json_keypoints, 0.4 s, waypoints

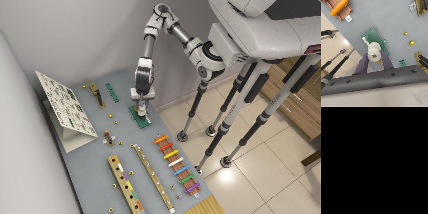R 567 -1 124, 0 0 -100, 99 -11 0, 36. Base. Camera 761 652 1056, -25 -54 -81, -95 29 10
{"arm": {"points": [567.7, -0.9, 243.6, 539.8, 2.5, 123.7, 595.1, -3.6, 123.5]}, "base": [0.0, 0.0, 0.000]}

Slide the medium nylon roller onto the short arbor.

{"arm": {"points": [566.7, -1.6, 234.6, 556.4, -0.3, 114.6, 576.6, -2.5, 114.6]}}
